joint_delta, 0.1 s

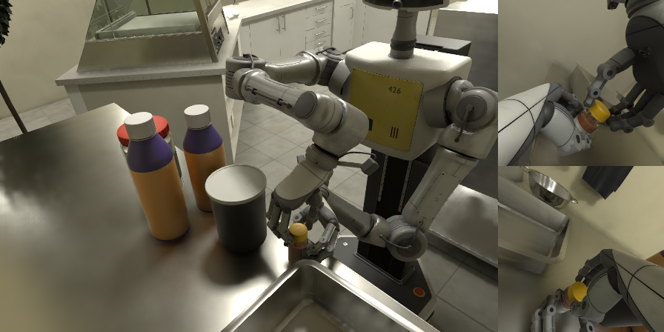R joints 102 19 -70 77 -116 96 -91, 617 131 102, 0 0 -100, 97 -24 0, 36, tips 14 23 134, 26 76 135, 6 75 135, -11 71 131. L joints 26 -1 -38 107 -65 -103 137, 613 132 49, 96 8 -25, 8 -100 0, 35, tips 14 -24 134, 25 -75 135, 7 -76 135, -11 -75 131. Torso joints 714. Camera 976 470 610, -49 -66 -57, -76 64 -9

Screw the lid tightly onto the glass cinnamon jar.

R472553514553511383322503t500499500i500502500m500503500r500503500 L497501500498501501504485t503466489i498519495m499511497r500505499
